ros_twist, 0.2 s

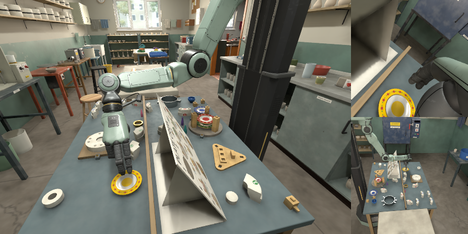R 576 161 101, -1 0 -100, 4 100 0, 115, tips 19 -13 147, 31 125 149, 9 126 149, -14 49 80. Base. Camera 531 633 501, -26 -84 -48, -95 30 -1

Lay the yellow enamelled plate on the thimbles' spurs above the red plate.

twist: {linear: {x: 0.043, y: 0.126, z: -0.063}, angular: {x: 0.02, y: 0.02, z: 0.23}}
gripper: {position: 0.115}
thumb: {thumb_x: 0.000, thumb_y: 0.000, thumb_z: 0.000}
index: {index_x: 0.000, index_y: 0.000, index_z: 0.000}
middle: {middle_x: 0.000, middle_y: 0.000, middle_z: 0.000}
ring: {ring_x: 0.000, ring_y: 0.000, ring_z: 0.000}
cmd_vel: {linear: {x: 0.000, y: 0.000}, angular: {z: 0.00}}
